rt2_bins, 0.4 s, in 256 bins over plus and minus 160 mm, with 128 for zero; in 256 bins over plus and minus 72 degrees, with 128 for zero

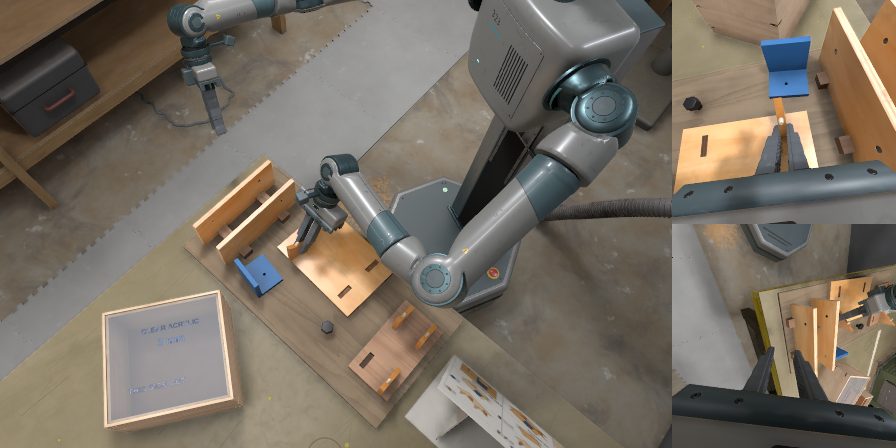R 738 -241 194, 5 50 -87, -10 87 49, 36. L 643 88 52, 47 19 -86, 37 -93 0, 11. Base. Camera 773 587 1254, -18 -39 -90, -92 38 2

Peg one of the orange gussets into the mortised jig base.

0 127 128 129 128 128 128 184 127 127 129 128 128 128 196 128 128 128
